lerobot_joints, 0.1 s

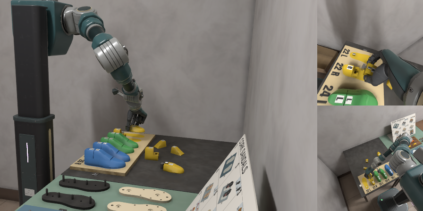R joints -67 37 20 119 48 -20 12, 198 -331 81, 4 25 -97, 98 -19 -1, 40, tips 15 19 124, 25 71 125, 7 76 125, -10 42 56, -22 41 51. Torso joints 813. Base. Camera -1208 -785 511, 95 22 -21, 23 -97 4
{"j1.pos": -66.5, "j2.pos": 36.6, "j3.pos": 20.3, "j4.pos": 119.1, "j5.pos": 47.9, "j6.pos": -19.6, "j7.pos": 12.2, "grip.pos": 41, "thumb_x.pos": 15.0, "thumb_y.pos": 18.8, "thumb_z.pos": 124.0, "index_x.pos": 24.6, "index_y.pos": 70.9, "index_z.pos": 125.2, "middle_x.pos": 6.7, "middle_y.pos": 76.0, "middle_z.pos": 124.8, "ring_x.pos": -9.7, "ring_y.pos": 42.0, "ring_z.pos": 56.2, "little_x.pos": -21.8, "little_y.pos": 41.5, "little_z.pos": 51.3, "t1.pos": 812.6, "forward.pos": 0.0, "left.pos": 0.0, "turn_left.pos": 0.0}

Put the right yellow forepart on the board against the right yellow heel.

{"j1.pos": -66.8, "j2.pos": 39.5, "j3.pos": 18.8, "j4.pos": 117.8, "j5.pos": 64.2, "j6.pos": -19.4, "j7.pos": -8.9, "grip.pos": 26, "thumb_x.pos": 17.8, "thumb_y.pos": 46.8, "thumb_z.pos": 116.2, "index_x.pos": 22.6, "index_y.pos": 56.0, "index_z.pos": 121.4, "middle_x.pos": 5.5, "middle_y.pos": 62.0, "middle_z.pos": 120.7, "ring_x.pos": -9.7, "ring_y.pos": 42.2, "ring_z.pos": 55.9, "little_x.pos": -21.2, "little_y.pos": 40.6, "little_z.pos": 52.0, "t1.pos": 811.9, "forward.pos": 0.0, "left.pos": 0.0, "turn_left.pos": 0.0}
